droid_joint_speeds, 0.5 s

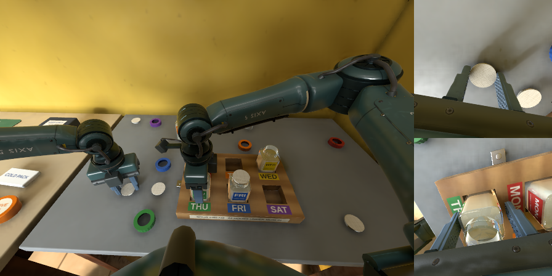R joints 100 19 -102 114 -84 80 13, 348 -24 66, 0 -3 -100, 99 -17 0, 70. L joints 101 49 -114 117 -91 73 -103, 400 197 17, 1 1 -100, 18 -98 -1, 41. Torso joints 289. Base. Head -8 41. Camera 113 -11 445, 75 -10 -66, -13 -99 0

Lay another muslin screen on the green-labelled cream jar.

[0.29, 0.05, 0.29, -0.24, 0.41, 0.25, -0.21, 0.31, 0.04, -0.01, -0.01, 0.00, 0.03, 0.01, 0.00, 0.68, -0.003, 0.000, 0.000, 0.000, 0.00, 0.00]
